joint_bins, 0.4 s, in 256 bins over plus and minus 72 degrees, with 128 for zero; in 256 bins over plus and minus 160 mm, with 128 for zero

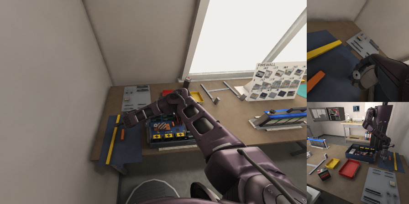R joints 76 7 -120 83 37 -65 110, 522 36 37, 0 0 -100, 99 -12 0, 18, tips 12 24 104, 20 55 105, 5 54 105, -9 36 47, -18 35 43. Torso joints 757. Base. Head -12 48. Camera 129 -17 656, 65 -14 -74, -21 -98 0

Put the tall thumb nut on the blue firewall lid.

127 128 128 127 128 128 128 10 128 125 129 128 129 128 128 128 128 128 128 128 128 128 128 128 128 128 128 128 128
